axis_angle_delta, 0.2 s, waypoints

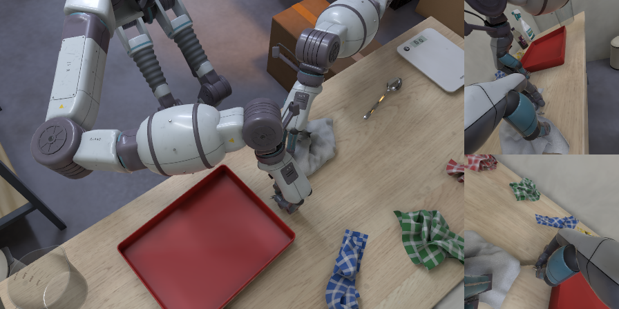R 805 -128 884, -17 -1 -98, 98 5 -17, 0, tips 22 47 153, 30 65 155, 6 59 150. L 676 -4 871, 0 0 -100, -63 78 0, 41, tips 21 -27 153, 30 -88 155, 6 -88 154. Base. Camera 1069 -467 1790, -41 29 -87, 58 82 0

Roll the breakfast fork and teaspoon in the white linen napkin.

right position: 0.0 0.0 0.0; rotation: 0.80 0.59 -0.12 0.2; thumb: 0.4 3.0 -1.3; index: -0.1 -1.5 -0.6; middle: 0.1 -1.4 -0.9
left position: 0.0 0.0 0.0; gripper: 4.0; thumb: 0.0 -0.1 0.0; index: 0.0 0.1 0.0; middle: 0.0 0.0 0.0
base: 0.0 0.0 0.0
